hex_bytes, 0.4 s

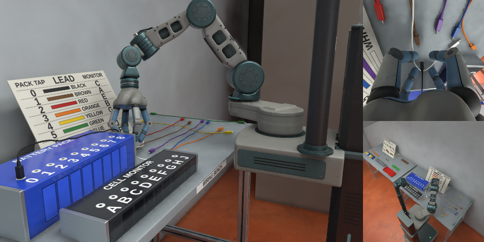R -167 289 1009, 3 95 -31, 47 -28 -83, 43, tips 0 -30 158, 32 0 158, 0 32 158, -32 0 158. Base. Camera 360, 0 23 97, 100 1 0

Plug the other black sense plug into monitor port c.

7CF8108797436A9813CDE8008088008008008008007EC80180C800801800800800
